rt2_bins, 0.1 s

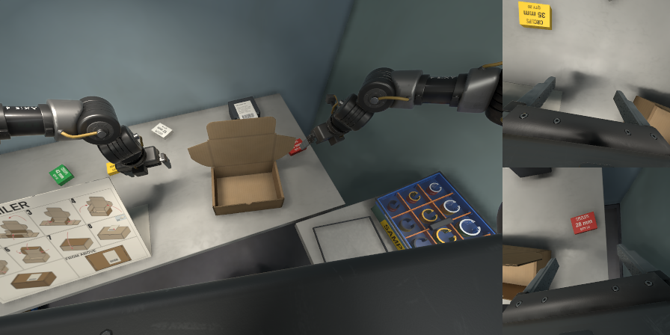R 574 -313 158, 35 11 -93, 29 -96 -1, 109. L 554 262 139, 28 4 -96, 13 -99 -1, 109. Base. Head -9 57. Camera 119 -11 756, 53 -8 -84, -15 -99 0

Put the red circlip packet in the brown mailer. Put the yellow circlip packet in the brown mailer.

0 142 132 115 129 125 130 2 138 147 125 128 123 132 0 128 128 128 128 128
